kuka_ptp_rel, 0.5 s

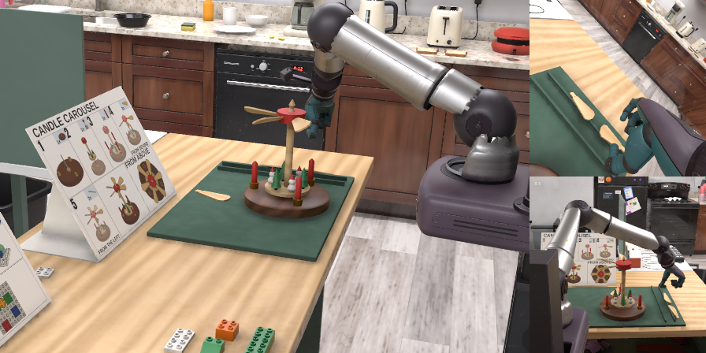R joints 7 67 -60 80 69 40 -11, 522 -418 118, 0 15 -99, 37 -92 -14, 28, tips 16 17 107, 16 76 108, 7 43 74, -10 40 66, -22 39 60. Torso joints 778. Base. Camera -16 1450 689, 31 -89 -33, -94 -35 4

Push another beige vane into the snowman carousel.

PTP_REL {A1 5.04, A2 7.93, A3 1.51, A4 -6.85, A5 -0.05, A6 3.30, A7 9.13}
GRIP(27.7)
